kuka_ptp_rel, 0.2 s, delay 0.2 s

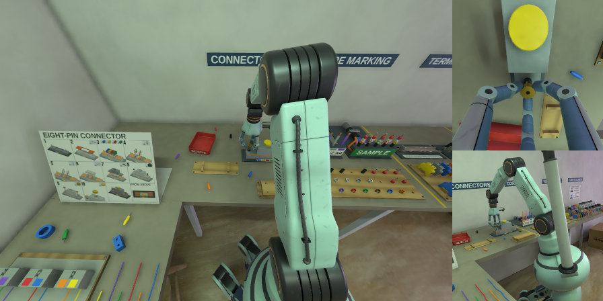R joints 42 21 98 9 54 -151, 356 -330 83, -1 0 -100, -25 97 0, 20, tips 0 -18 146, 16 9 146, -16 9 146. Torso joints 157. Base. Head -45 45. Camera 39 153 609, 50 -50 -71, -70 -71 0

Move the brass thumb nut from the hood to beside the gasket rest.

PTP_REL {A1 -0.37, A2 -0.60, A3 -0.46, A4 -0.17, A5 0.96, A6 4.09}
GRIP(5.7)
